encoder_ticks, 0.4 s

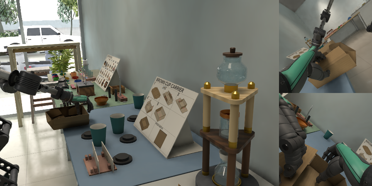R joints 74 29 -101 93 4 -54 93, 578 -15 52, 35 7 -93, 92 17 36, 49, tips 13 -8 124, 23 59 123, 4 52 124, -12 51 120, -28 73 110. L joints 26 29 -23 81 102 -77 -83, 464 95 64, 0 -52 -85, 0 85 -52, 49, tips 15 -34 124, 21 -96 125, 4 -100 126, -13 -96 122, -28 -97 106. Torso joints 267. Base. Camera 337 -1595 557, 34 91 -25, 93 -36 -4
2886,2378,895,3108,2090,1433,3105,49,13,-8,124,23,59,123,4,52,124,-12,51,120,-28,73,110,2349,2381,1792,2970,3205,1177,1100,49,15,-34,124,21,-96,125,4,-100,126,-13,-96,122,-28,-97,106,267,0,0,2048

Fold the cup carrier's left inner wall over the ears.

2948,2439,909,3269,2182,1341,3055,89,15,-13,123,21,97,126,4,93,125,-12,92,122,-28,99,105,2350,2383,1789,2969,3200,1177,1103,45,15,-34,124,21,-97,125,4,-91,126,-13,-96,122,-27,-97,106,267,0,0,2048
